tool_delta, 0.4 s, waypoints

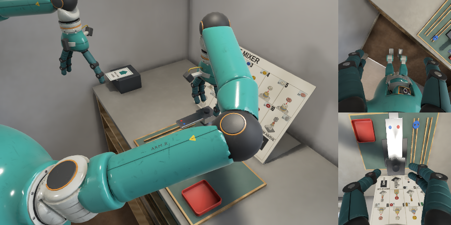R 104 478 635, 0 100 0, -50 0 86, 60, tips 0 -39 146, 12 38 146, -12 38 146. L -289 433 754, 0 100 0, 89 0 -45, 126, tips 0 75 145, 12 -74 147, -12 -74 147. Base. Camera 714, -2 62 78, 100 3 0

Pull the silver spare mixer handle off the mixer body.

R501502535500500500501t500500500i500500500m500500500 L500500500 B500500500
